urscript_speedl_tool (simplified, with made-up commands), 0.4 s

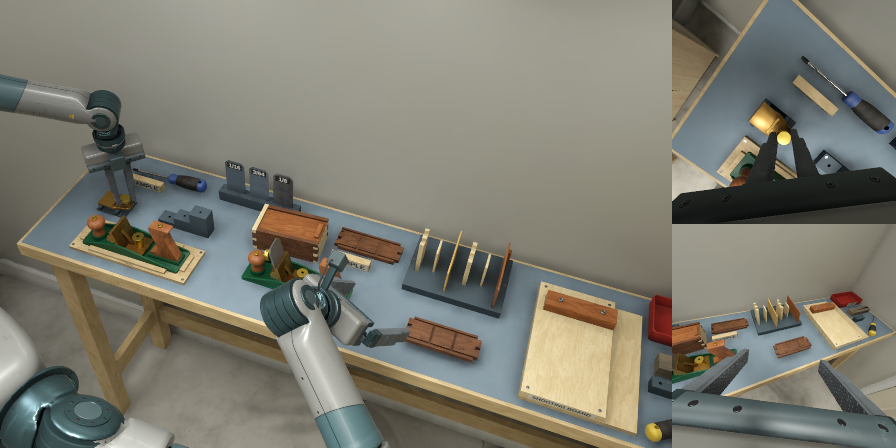R 108 963 717, 55 67 50, 67 0 -74, 128. L -470 1154 1185, 0 100 0, 88 0 47, 25. Base. Camera 1200, 3 72 69, 100 -4 0

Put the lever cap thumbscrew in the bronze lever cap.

right: speedl(in_tool([0.000, 0.000, 0.000, 0.00, 0.00, 0.00]), a=5)
right: rq_move(0)
left: speedl(in_tool([0.000, 0.000, 0.000, -0.01, 0.01, 2.05]), a=5)
left: rq_move(255)
set_base([0.000, 0.000, 0.000])
